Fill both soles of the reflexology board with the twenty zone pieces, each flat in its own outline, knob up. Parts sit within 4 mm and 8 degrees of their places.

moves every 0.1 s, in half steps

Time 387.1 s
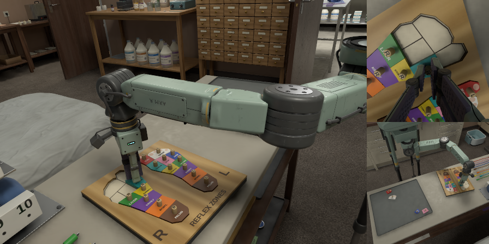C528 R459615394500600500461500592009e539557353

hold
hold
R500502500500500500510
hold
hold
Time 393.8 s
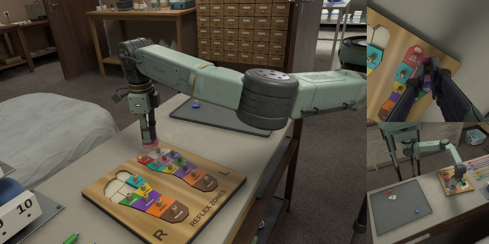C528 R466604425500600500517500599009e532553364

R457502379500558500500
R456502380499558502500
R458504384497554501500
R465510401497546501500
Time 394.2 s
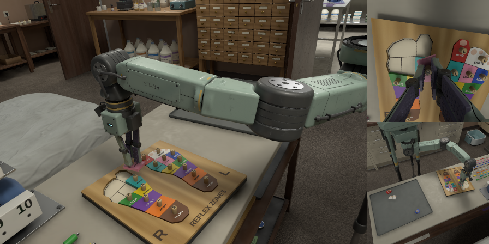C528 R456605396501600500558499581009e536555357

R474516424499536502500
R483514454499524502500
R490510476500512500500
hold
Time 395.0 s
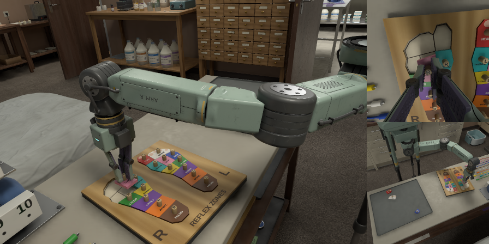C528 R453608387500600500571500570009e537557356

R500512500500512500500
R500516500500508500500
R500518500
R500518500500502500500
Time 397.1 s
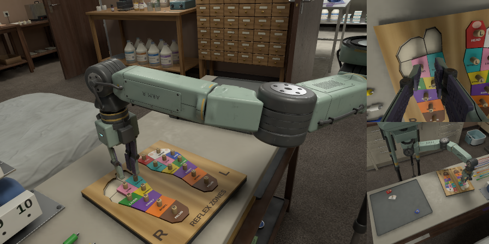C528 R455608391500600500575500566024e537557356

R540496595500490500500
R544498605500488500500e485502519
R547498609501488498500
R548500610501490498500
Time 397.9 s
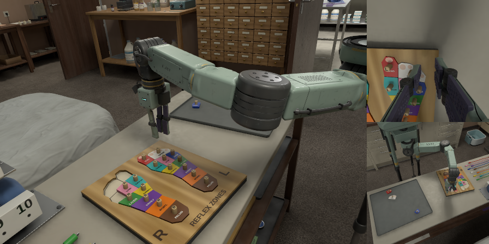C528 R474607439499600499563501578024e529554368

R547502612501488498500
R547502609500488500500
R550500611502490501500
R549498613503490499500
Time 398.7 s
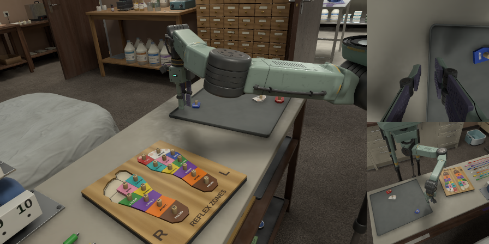C528 R495607488500600500548500588024e520551401

R544506605500490500500
R546512604500490500500
R536520585502490501500
R528524565502494501500
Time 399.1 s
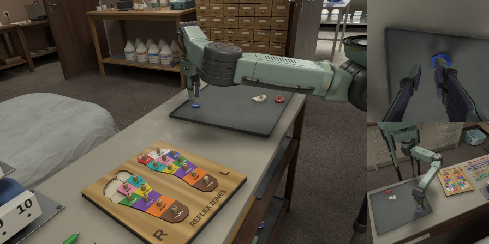C528 R504609509500600499541501591024e519553421

R516522540503496499500
R506514519
R501504506
R502500501500500500500
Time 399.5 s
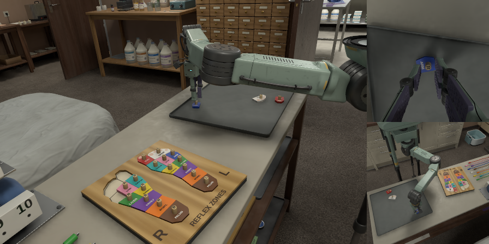C528 R506612515500600500540500592024e520554426

hold
hold
hold
hold
R500506500
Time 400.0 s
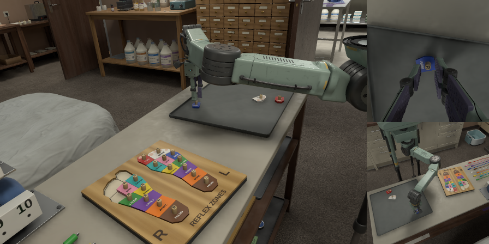C528 R506612515500600500540500592024e520554426

R500512500
R498520499
R498522499
R500518500
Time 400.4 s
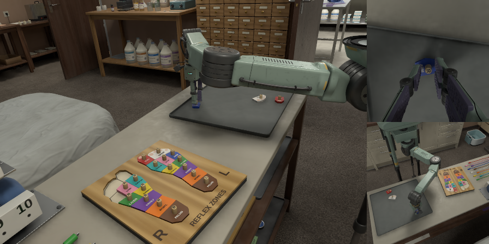C528 R506616515500600500540500592024e520556425

R500512500500500500476
R500506500
hold
hold
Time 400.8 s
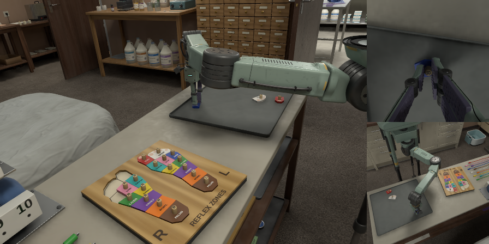C528 R506618515500600500540500592010e519557425

hold
hold
hold
R499492497
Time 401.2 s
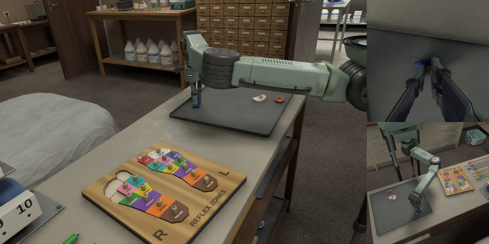C528 R506617515500600500540500592009e519557425

R497478491500498500500
R489456473500494500500
R479440452500488500500
R466446426500482500500
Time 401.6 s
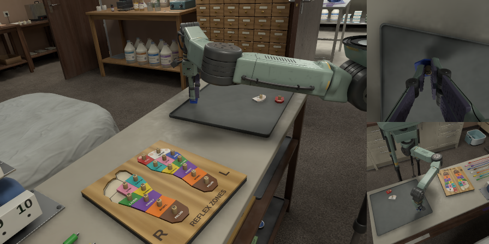C528 R503607507500600500534500594009e519552420

R458464406500478500500
R451484394498476499500
R450494389498474499500
R450500389498474499500
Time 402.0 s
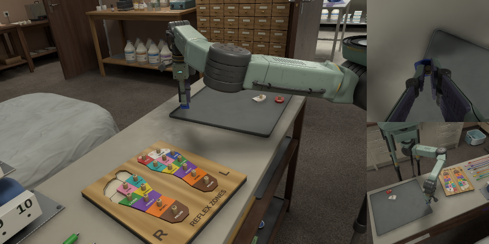C528 R493604484500600500516500599009e520549401

R450500386500472500500e513506410
R450500386500472500500
R450502389498474499500
R450500389498474499500
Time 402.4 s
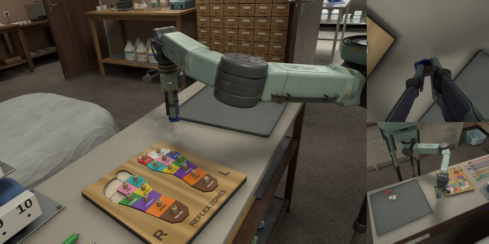C528 R482604460500600500496500600009e524550382

R450500389500474500500
R450500386499474502500
R450500389497474501500
R450500389498474499500
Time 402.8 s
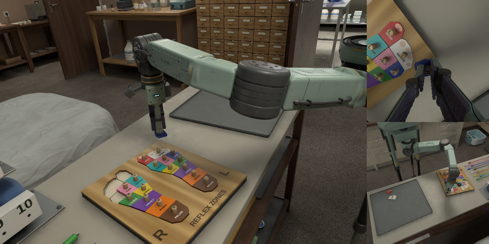C528 R472604436500600500477500597009e530550369

R450500389500474500500
R450500386499472502500
R450500389499474502500
R452500390500474500500
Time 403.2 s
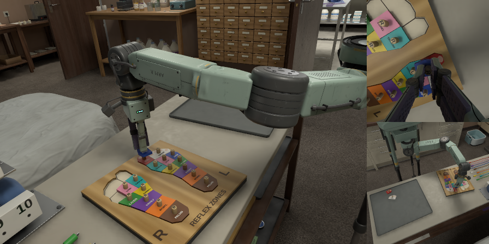C528 R463604414500600500460500592009e535551360

R452500390500474500500
R452502390497474501500
R454506396497476501500
R461512415499480502500
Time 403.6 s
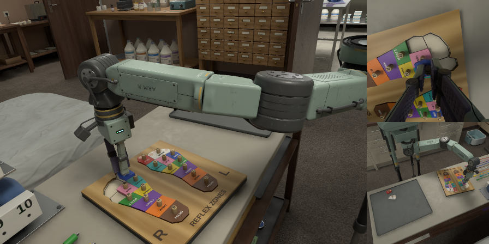C528 R452605388501600500442500581009e536552358

R468516433499484502500
R481514460499490502500
R491508482
R496504495
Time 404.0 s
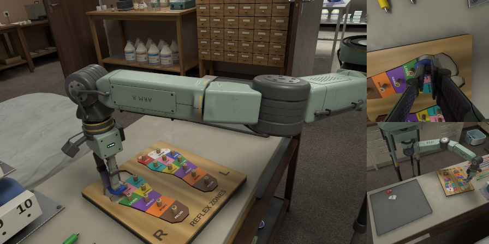C528 R448608380500600500437500578009e536554358

hold
hold
hold
R502506501
R502516501
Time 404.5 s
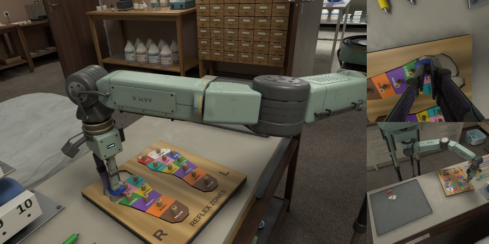C528 R448608380500600500437500578009e536554358

R500522500
R500524500
R500520500
R500516500
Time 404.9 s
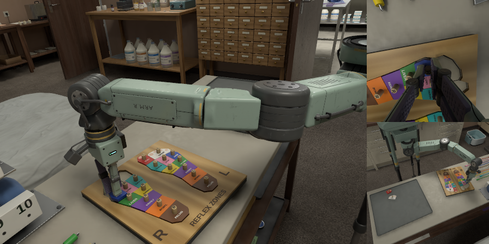C528 R448612381500600500437500578009e536556358

R500512500
R500508500
R500504500
R500502500
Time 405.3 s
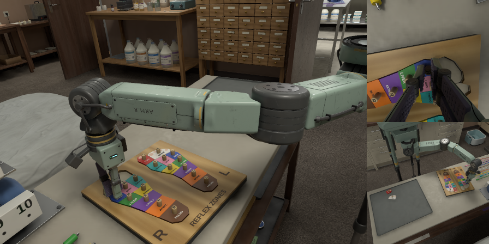C528 R448615380500600500437500578009e536557357

hold
hold
R500500500500500500510
hold
hold
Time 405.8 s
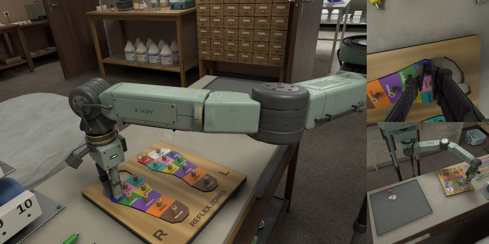C528 R448615380500600500437500578015e536557357

hold
R500498500
R500490500
R503480502500500500504
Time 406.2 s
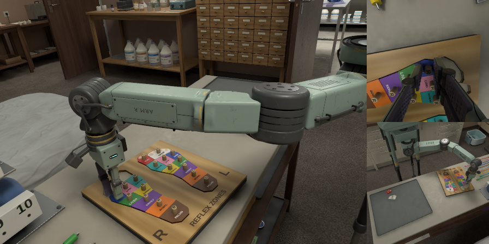C528 R448614380500600500437500578020e536557357

R510468510500502500500
R523460520e512484489
R543468539500504500500e520488477
R564486556500508500500
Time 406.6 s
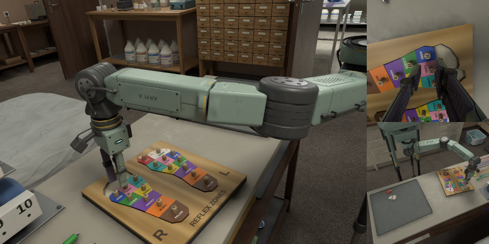C528 R453607385500600500438500579024e539554355

R580496571500510500500
R589500580501510498500
R592502582501510498500
R592500582501510498500
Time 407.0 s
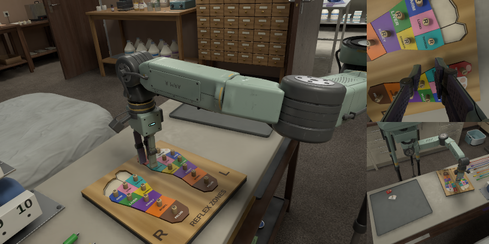C528 R472607402499600500444500583024e545551348

R592500582501510498500
R594500583501510498500
R594500586502510497500
R594500583501510496500
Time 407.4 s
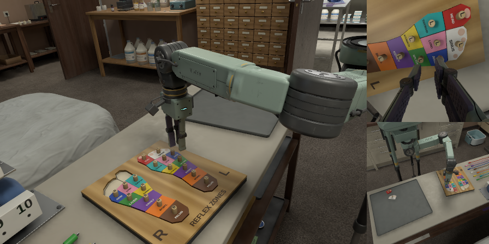C528 R491606419499600500451500587024e547548348

R594502586501510498500e485492519
R591500584501510498500e479496524
R592500582501510498500e474494531
R594500583501510498500
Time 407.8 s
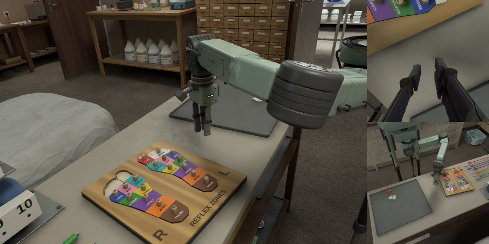C528 R511607437499600499457500590024e543546353

R594500586501510498500
R591500584501510498500
R592500582501510498500
R594500583501510498500
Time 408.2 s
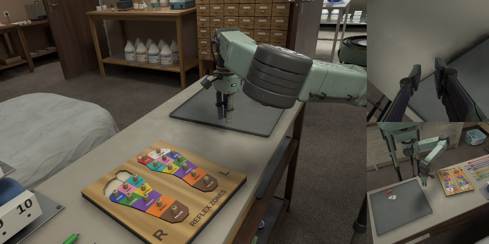C528 R531607455499600500464500593024e535542365

R594500583501510498500e460486591
R592500585501510498500
R592500585501510498500e462498609
R592500582501510498500e462520617
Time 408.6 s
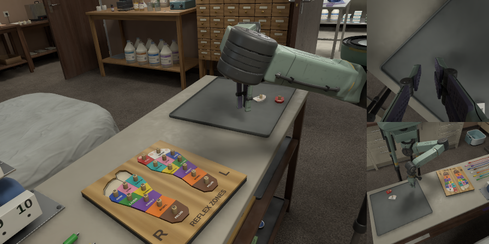C528 R548607471499600499470500595024e526539387

R592500582501510498500e473516625
R592500585501510498500e489496630
R594500583501510498500e503486630
R594500583503510499500e513488630
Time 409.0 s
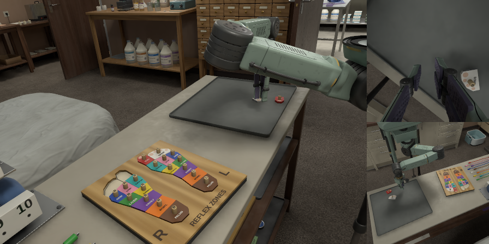C528 R570607491500600499478501598024e523539415

R590506581502510501500e523492627
R587510578500510500500e528496618
R573520567501508498500e529506600
R554526549503506499500e524512572
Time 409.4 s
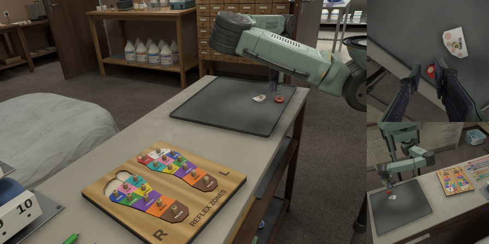C528 R588609508500600499485501599024e528538441

R533522530
R516512516
R505504506
hold
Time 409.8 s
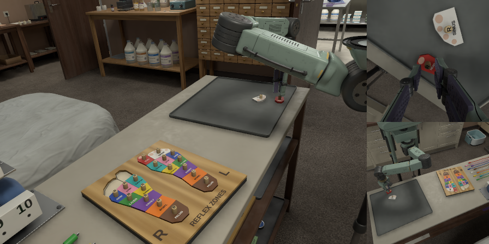C528 R593612512500600500487500599024e531540447

hold
hold
hold
R500508500
R498514499
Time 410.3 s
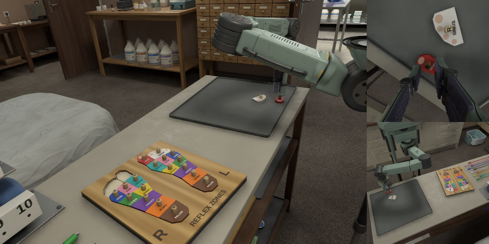C528 R593613512500600500486500599024e531540447

R498520499
R500522500
R500518500
R500512500500500500476
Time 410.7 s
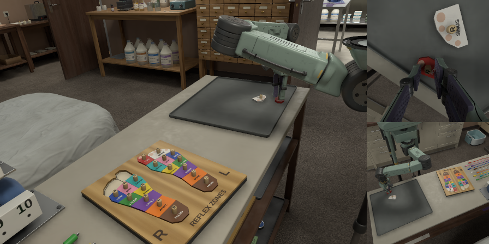C528 R593617512500600500486500599024e530542448

hold
hold
R500500500
hold
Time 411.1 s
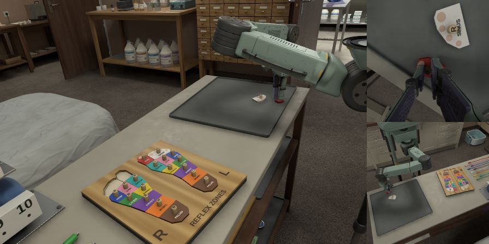C528 R593618512500600500486500599010e530542448

hold
hold
R500492500
R498478499500502500500
